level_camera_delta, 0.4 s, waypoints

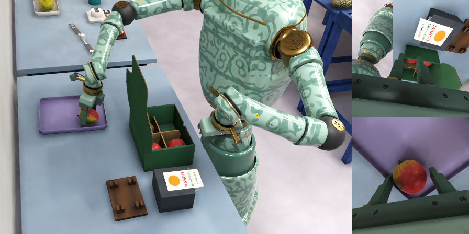R -244 980 1201, -16 99 5, 26 -1 97, 79. L 177 795 880, -9 94 32, -96 0 -27, 26. Base. Camera 1822, 6 62 78, 100 -9 0

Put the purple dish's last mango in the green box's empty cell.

R499505500500500501494 L500500500 B500500500
